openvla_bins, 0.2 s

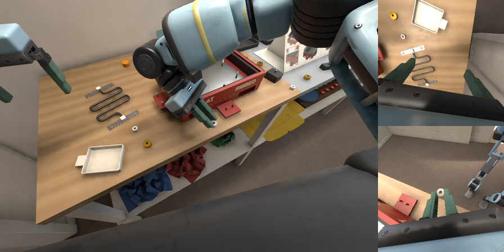R 58 -16 419, 66 66 36, -46 73 -50, 15. L -336 -76 334, -1 57 82, -97 19 -14, 110. Base. Head -14 55. Camera 422, 0 -57 -82

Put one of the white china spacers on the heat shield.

129 125 127 128 145 152 1 128 128 128 128 128 128 255 128 128 128 128 128
